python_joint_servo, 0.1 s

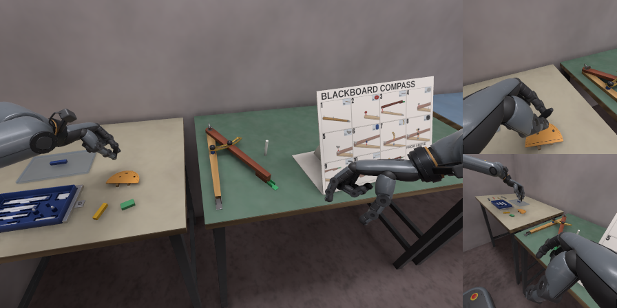R joints -18 53 40 136 106 -90 9, 363 -303 140, -24 43 -87, 87 49 0, 36, tips 17 10 124, 27 82 125, 6 44 75, -13 40 67. L joints 72 81 -74 103 89 -38 53, 663 229 122, -2 -47 -88, -100 -3 3, 0, tips 17 -35 124, 24 -58 125, 6 -45 65, -13 -42 58. Torso joints 542. Base. Head -10 39. Camera 134 -16 507, 76 -14 -64, -18 -98 0
right.servo_j([-0.311, 0.924, 0.691, 2.370, 1.856, -1.568, 0.149])
right.gripper.move(0.036)
right.move_thumb(0.017, 0.010, 0.124)
right.move_index(0.027, 0.082, 0.125)
right.move_middle(0.006, 0.044, 0.075)
right.move_ring(-0.013, 0.040, 0.067)
left.servo_j([1.251, 1.413, -1.289, 1.806, 1.550, -0.656, 0.926])
left.gripper.move(0.000)
left.move_thumb(0.017, -0.035, 0.124)
left.move_index(0.024, -0.058, 0.125)
left.move_middle(0.006, -0.045, 0.065)
left.move_ring(-0.013, -0.042, 0.058)
torso.move(0.542)
base.move(0.000, 0.000, 0.000)
head.move(-0.183, 0.689)

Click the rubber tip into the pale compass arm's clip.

right.servo_j([-0.310, 0.924, 0.692, 2.370, 1.857, -1.569, 0.150])
right.move_ring(-0.013, 0.041, 0.067)
left.servo_j([1.288, 1.357, -1.314, 1.878, 1.440, -0.723, 0.875])
left.move_thumb(0.018, -0.043, 0.122)
left.move_index(0.023, -0.051, 0.123)
left.move_ring(-0.013, -0.041, 0.059)
head.move(-0.182, 0.690)
